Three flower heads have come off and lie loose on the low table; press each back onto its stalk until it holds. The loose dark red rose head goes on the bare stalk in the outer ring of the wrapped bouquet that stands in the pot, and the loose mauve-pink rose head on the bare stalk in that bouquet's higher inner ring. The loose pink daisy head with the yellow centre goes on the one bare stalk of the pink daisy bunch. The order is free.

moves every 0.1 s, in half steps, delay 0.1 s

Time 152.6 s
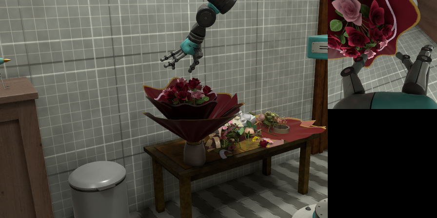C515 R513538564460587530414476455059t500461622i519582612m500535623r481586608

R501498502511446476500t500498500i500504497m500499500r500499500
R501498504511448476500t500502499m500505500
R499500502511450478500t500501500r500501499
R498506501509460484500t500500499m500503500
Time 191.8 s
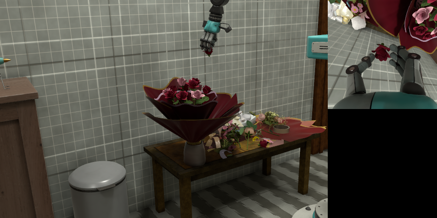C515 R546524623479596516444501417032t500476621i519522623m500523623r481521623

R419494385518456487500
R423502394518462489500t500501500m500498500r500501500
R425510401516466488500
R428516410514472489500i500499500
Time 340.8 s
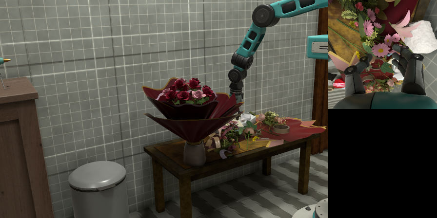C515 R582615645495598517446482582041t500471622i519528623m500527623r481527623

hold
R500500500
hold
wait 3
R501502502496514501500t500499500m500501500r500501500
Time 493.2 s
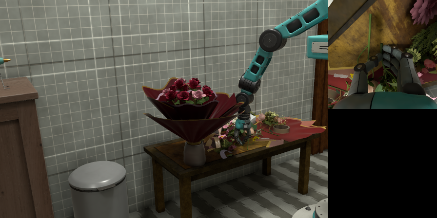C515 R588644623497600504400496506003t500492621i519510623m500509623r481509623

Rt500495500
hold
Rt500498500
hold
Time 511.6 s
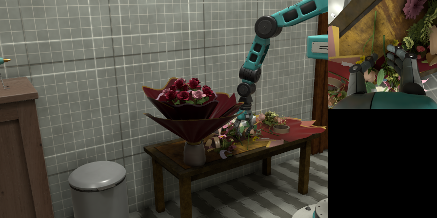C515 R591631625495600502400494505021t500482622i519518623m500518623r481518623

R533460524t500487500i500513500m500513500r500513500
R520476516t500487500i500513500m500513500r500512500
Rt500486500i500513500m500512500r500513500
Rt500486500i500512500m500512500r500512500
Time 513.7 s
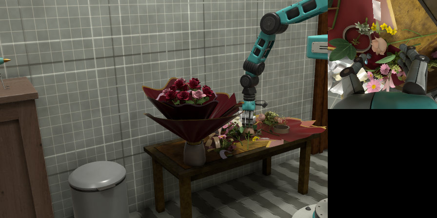C515 R603627646500600500464500407068t500459622i519540623m500543624r481540623

R501504504t500497500i500502500
hold
hold
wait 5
R502522499
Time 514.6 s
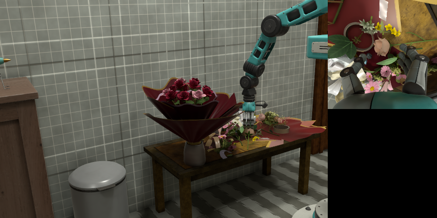C515 R603628647500600500470500405069t500457622i519542623m500542623r481541623

R504540499
R502540499
R499528502
R500516500
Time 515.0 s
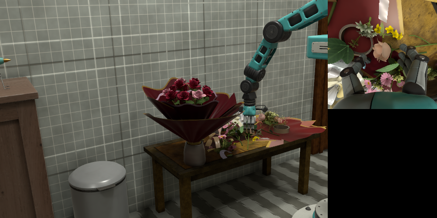C515 R603635647501600500470500405069t500457622i519542623m500542623r481541623

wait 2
Rt500502500i500498500m500499500r500499500
Rt500506500i500495500m500495500r500495500
Rt500509500i500491500m500492500r500492500
Rt500511500i500489500m500489500r500489500
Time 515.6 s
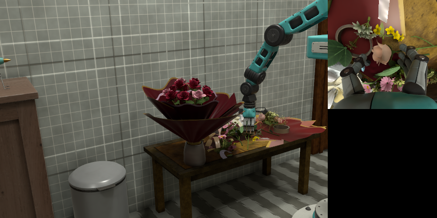C515 R603637647500600500470500405067t500459622i519540623m500541623r481540623

Ri500489500m500489500r500489500
Rt500506500i500495500m500495500r500495500
Rt500504500i500496500m500495500r500495500
Rt500501500i500499500m500499500r500499500
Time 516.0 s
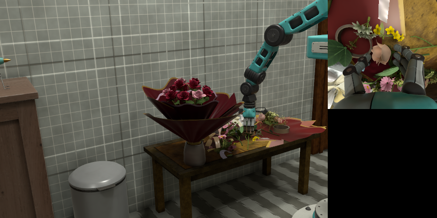C515 R603637647500600500470500405047t500468622i519529623m500530624r481529623

Rt500505499i500497499m500496499r500496499
Rt500509498i500495499m500495499r500495499
hold
Ri500496500m500494499r500496500
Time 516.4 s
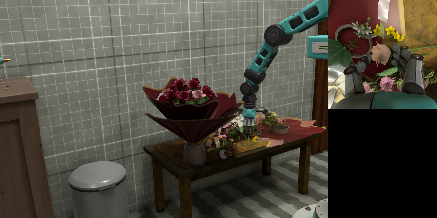C515 R603637647500600500470500405042t500472621i519526622m500529623r481525623

Ri500497500
Rt500503500i500499500r500499500
Rt500502500m500495499
Rt500501500i500501500r500501500
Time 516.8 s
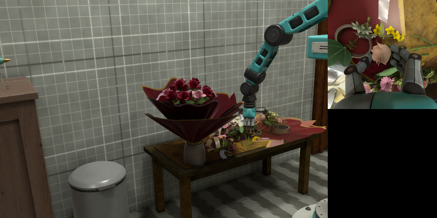C515 R603637647500600500470500405042t500472621i519523622m500529623r481524623

Rt500501500i500502501m500496500
Rt500501500
Rt500501500
Rr500501500
R500496500t500501500m500497500
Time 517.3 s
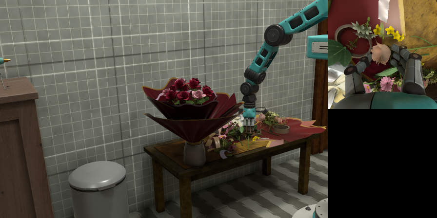C515 R603637647500600500470500405043t500471622i519525623m500529623r481524623

R502492501
R504486501
R506482500t500501500
R506486500
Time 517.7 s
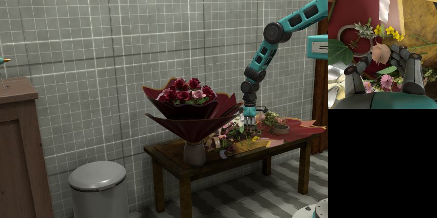C515 R604634647500600500470500405042t500471622i519525623m500528624r481525623

hold
R500500500
hold
hold
hold
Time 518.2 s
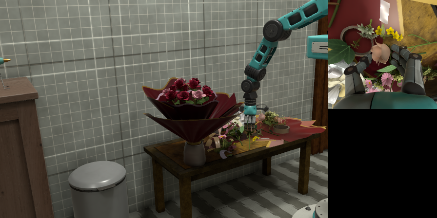C515 R604633647500600500470500405042t500471622i519525623m500528624r481525623

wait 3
Rt500502500
Rt500505499i500498499m500496499r500498500
Rt500509498i500497499m500494499r500497500
hold
Ri500497500m500493499r500497500
Rt500506499m500493499
Rt500504500i500499500m500494499r500499500
R500498500t500502500i500501500m500495499
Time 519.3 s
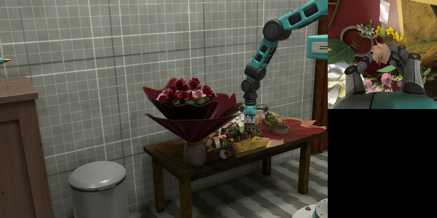C515 R604633647500600500470500405039t500473621i519522623m500528623r481522623

R502486499t500501500r500501500
R507470498500504500500i500502500
R514462496500510500500t500501500m500496499
R522464490500516500500t500501500r500501500
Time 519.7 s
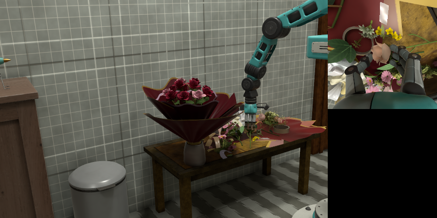C515 R605630647500600500468500405040t500473622i519522623m500527623r481522623

R532472484500522500500
R541478481500528500500t500503499m500496499
R547486474498534499500
R550494471498536499500
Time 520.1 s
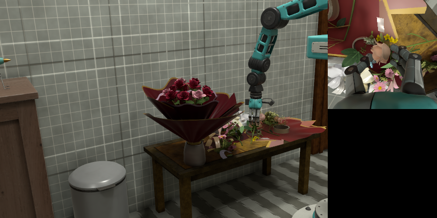C515 R612623644500600500453500412039t500472622i519523623m500526623r481523623

R556500473500536500500t500500501i500502500m500501500r500502500
R560504472500536500500t500499501m500501501
R567506476500534500500
R575508484500532500500
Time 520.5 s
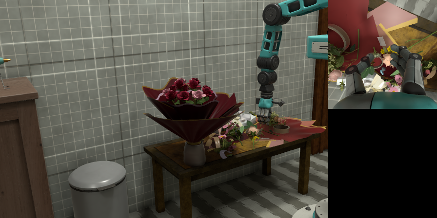C515 R624623638500600500431500428035t500474622i519524623m500524622r481524623

R581510494500528500500
R587514502500524500500
R586516511500518500500
R580518519500510500500
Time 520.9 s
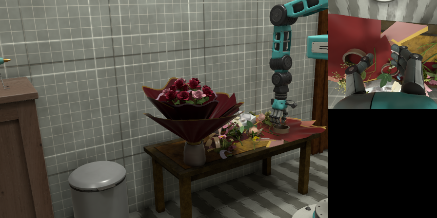C515 R642625636500600500417500445037t500473622i519525623m500525623r481525623

R570522525501506498500
R559524526
R546524520
R533522516500500500500
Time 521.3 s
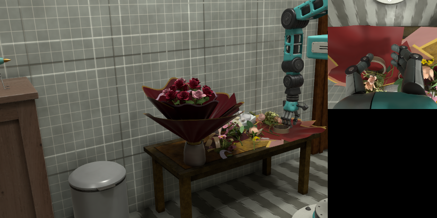C515 R658630641500600500413500450037t500473622i519525623m500525623r481525623

R518512509
hold
hold
hold
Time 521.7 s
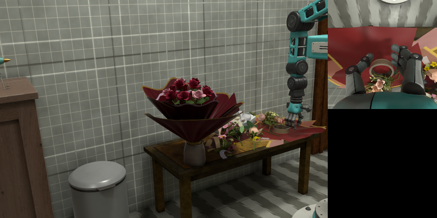C515 R663633643500600500413500450037t500473622i519525623m500525623r481525623

hold
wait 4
R490486499500492500500t500497500i500503501m500503500r500503501
R478472498500484500500t500494500i500506501m500507500r500506501
R464466496500478500500t500491500i500510500m500510500r500510500
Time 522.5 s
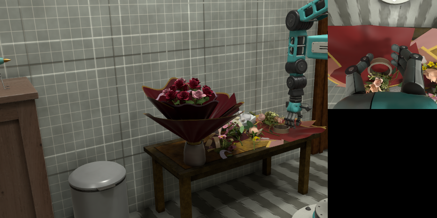C515 R661631643500600500416500446038t500473622i519526623m500526623r481526623

R451468496500474500500t500488500i500511500m500512500r500511500
R435470496500470500500t500488500i500512500m500512500r500512500
R421472494498468499500
R412478495498468499500
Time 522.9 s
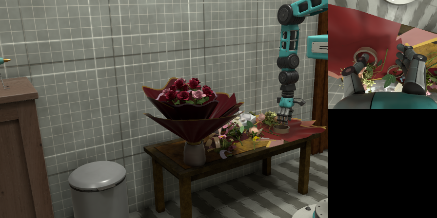C515 R648624642500600500429500430062t500462622i519538623m500538623r481538624

R402484499500468500500
R400492500500466500500
R399498502499466502500
R407504504499470502500
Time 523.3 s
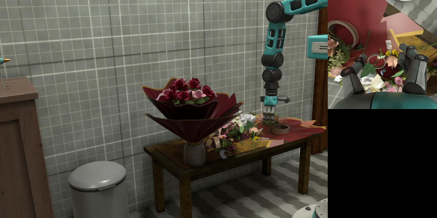C515 R627621641501600500449500414068t500458622i519541623m500541623r481541624

R417508505500474500500
R431510507500478500500
R445510509500480500500
R469506506
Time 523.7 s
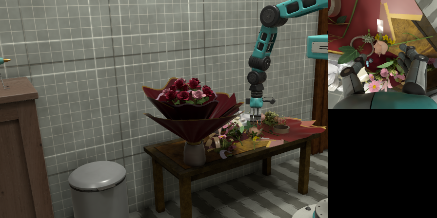C515 R610622642500600500467500406069t500458622i519541623m500541623r481541624

hold
hold
hold
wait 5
R503504497503528503500t500497500i500502500m500502500r500502500
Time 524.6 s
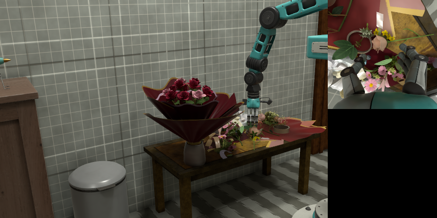C515 R607623643500600500469500405069t500458622i519541623m500541623r481541624

R507508492505560504500
R508512488507582506500
R507512490508596509500
R507514490507604510500
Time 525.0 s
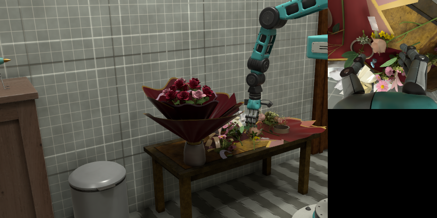C515 R608625642498600504435502424072t500456622i519543624m500543623r481543624

R507516492505606512500
R504516495504600514500
R503516497504588514500
R502516499503564511500
